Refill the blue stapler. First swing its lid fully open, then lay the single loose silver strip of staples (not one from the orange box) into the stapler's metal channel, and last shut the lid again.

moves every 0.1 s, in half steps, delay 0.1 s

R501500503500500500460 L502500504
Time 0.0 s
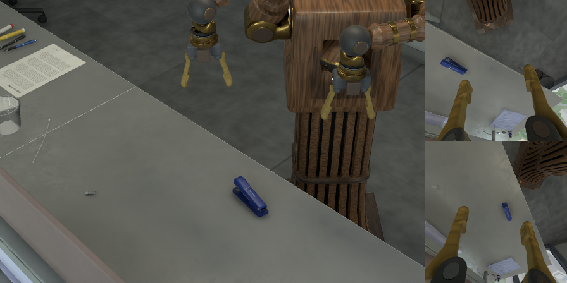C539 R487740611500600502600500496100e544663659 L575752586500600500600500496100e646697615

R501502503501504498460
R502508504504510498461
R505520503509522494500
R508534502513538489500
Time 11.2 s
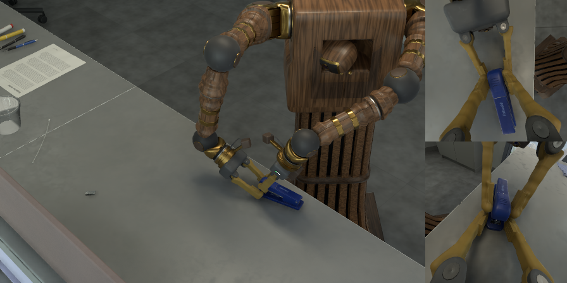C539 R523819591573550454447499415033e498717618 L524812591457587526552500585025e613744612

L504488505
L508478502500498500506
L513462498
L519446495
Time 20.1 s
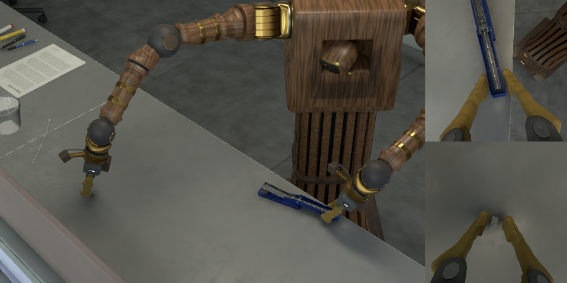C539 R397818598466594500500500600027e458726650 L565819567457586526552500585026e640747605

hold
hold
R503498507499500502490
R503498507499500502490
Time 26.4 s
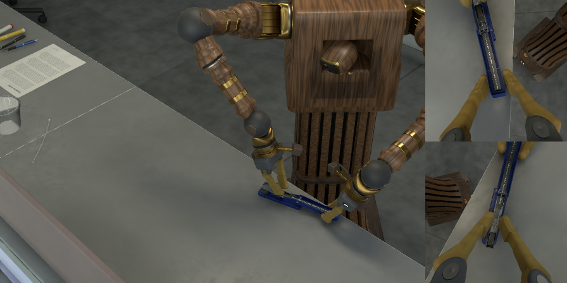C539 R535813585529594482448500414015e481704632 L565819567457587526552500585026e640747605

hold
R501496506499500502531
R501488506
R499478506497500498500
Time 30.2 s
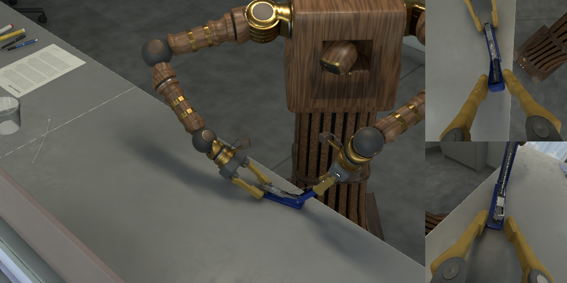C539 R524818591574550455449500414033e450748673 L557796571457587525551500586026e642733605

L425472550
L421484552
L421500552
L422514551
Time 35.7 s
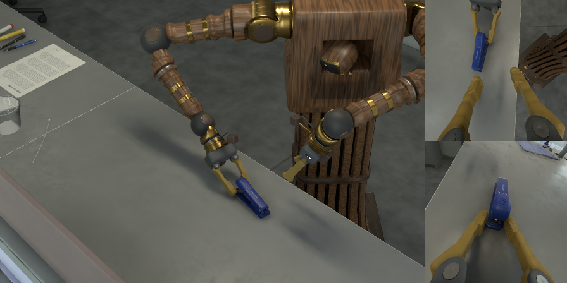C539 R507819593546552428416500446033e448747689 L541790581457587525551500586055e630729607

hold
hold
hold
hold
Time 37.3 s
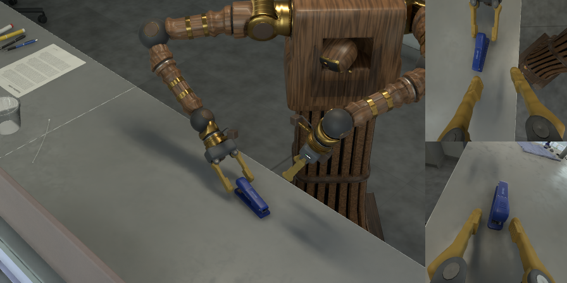C539 R507814594546553429416500445055e448742688 L541790581457587525551500586055e630728606

R473440517
R473438525
R468432530498498496500 Le486546503
R463432529e511428509
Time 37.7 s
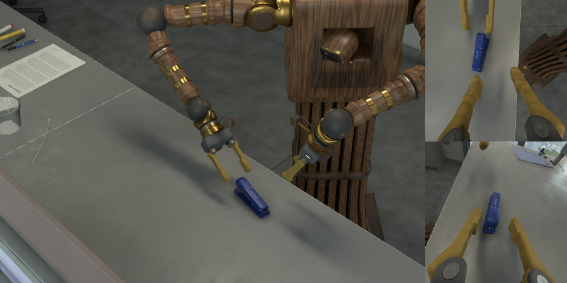C539 R505804594546552428416499445055e447730688 L541790581457587525551500586055e629725606

R469442521e513450513 Le488550504
R481452512e515476514
R498472511501498498500e511504505 Le481510505
hold
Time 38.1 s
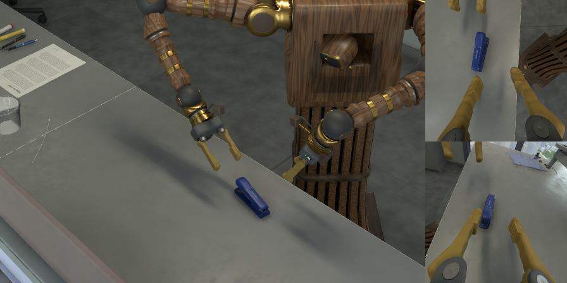C539 R498796596548551428417500445055e449715689 L541791581457587525551500586055e630730606

hold
hold
hold
hold
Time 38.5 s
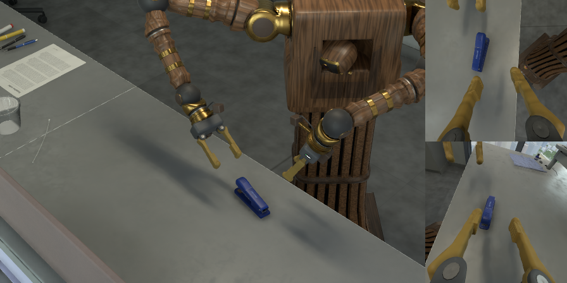C539 R499794596548551429417501444055e450715691 L541790581457587525551500586055e630728607

hold
hold
hold
R507502511
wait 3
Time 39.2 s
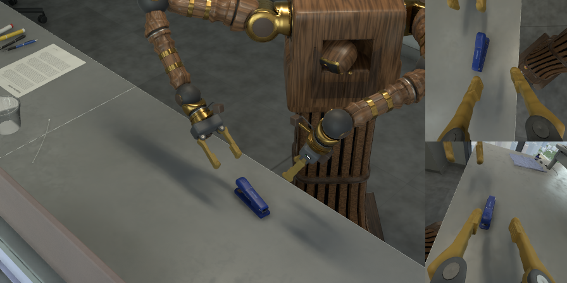C539 R499794597548551429417501444055e450715691 L541790581457587525551500586055e630728607

hold
hold
hold
hold
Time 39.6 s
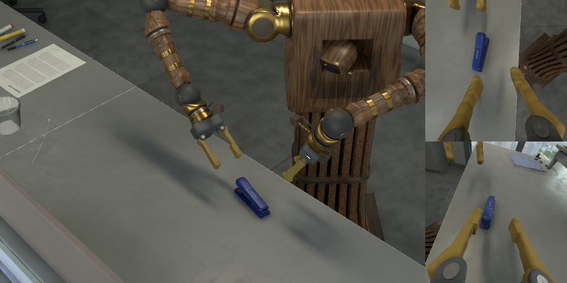C539 R499795597548551429417501444055e450715691 L541790581457587525551500586055e630728607

hold
R506500509
hold
hold
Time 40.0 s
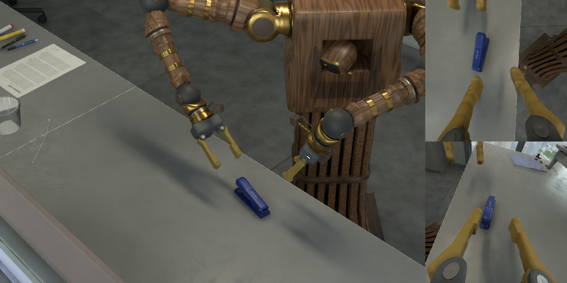C539 R499795597548551429417501444055e450715691 L541790581457587525551500586055e630728607

done
